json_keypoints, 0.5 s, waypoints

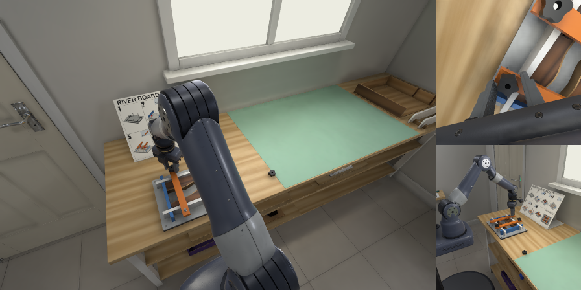R 573 76 859, 0 0 -100, -73 -68 0, 39. Base. Camera 15 120 1524, 64 -30 -71, -42 -91 0
{"arm": {"points": [573.6, 75.8, 979.0, 594.8, 95.8, 858.9, 551.7, 55.6, 859.1]}, "base": [0.0, 0.0, 0.000]}

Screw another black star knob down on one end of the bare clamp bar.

{"arm": {"points": [573.7, 75.8, 979.1, 580.7, 82.6, 859.1, 566.1, 68.9, 859.1]}, "base": [0.1, 0.0, 0.000]}
